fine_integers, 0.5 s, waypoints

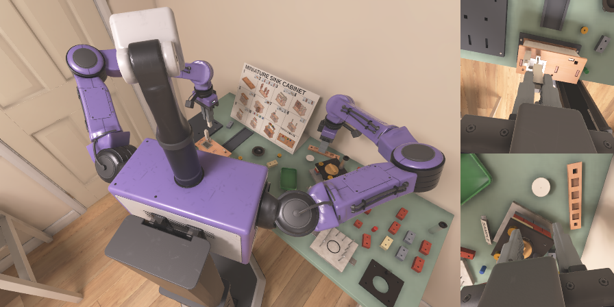R 521 -338 127, 0 -1 -100, 97 -22 0, 43. L 451 147 227, 1 1 -100, -41 -91 -1, 13. Base. Camera -181 -202 865, 58 24 -78, 33 -94 -5
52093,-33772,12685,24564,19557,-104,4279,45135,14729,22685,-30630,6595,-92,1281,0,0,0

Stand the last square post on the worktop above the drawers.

52090,-33762,12669,24565,19558,-97,4279,40314,6616,17971,-30656,6746,5,0,5,0,-1
